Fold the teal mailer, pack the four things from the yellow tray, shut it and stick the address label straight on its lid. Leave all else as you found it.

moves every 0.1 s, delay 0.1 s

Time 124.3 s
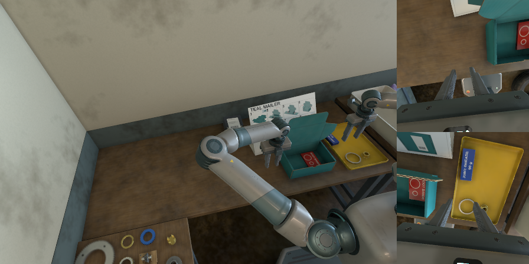C544 R684740463500600500598500521059e756666420 L567735421500600500599500517039e494651379

R493509563500498499500
R482511558
R477514548
R479511534502499500497
R486507518
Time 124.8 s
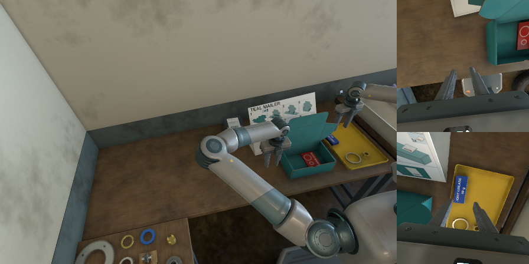C544 R679745487500600499597500524059e743669429 L567735421500600500599500517039e495651379

hold
R498500501501500500500
hold
hold
hold
hold
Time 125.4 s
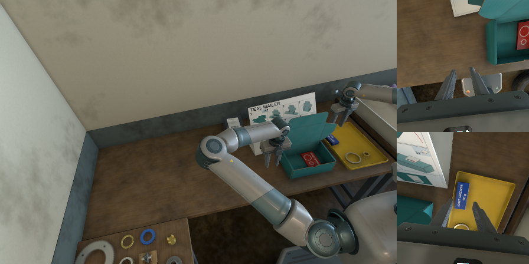C544 R677746490500600500597500524056e739670432 L567735421500600500599500517039e494651379

hold
R498514499
R497529499500499500500
R496543498e494521507
R497546499e494520506
R498541499e495519505
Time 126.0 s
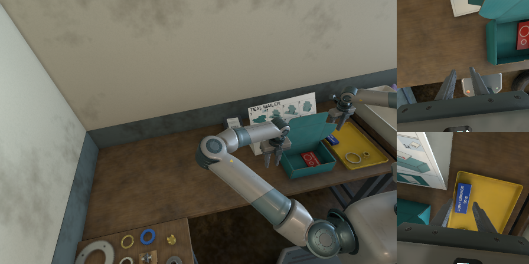C544 R676758490500600500597500525056e738675434 L567735421500600500599500517039e494651379

R499532498
R501518499
R503508499
R506501501
R508499501
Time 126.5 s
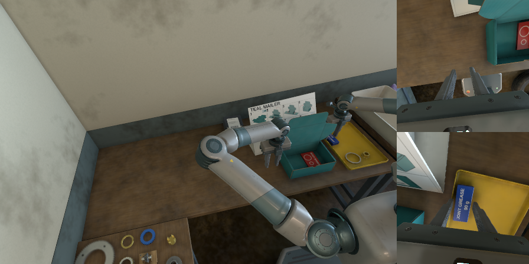C544 R676767490500600500597500525056e738679434 L567735421500600500599500517039e494651379

R509499501
R509499501
R507499501500499500500
hold
hold
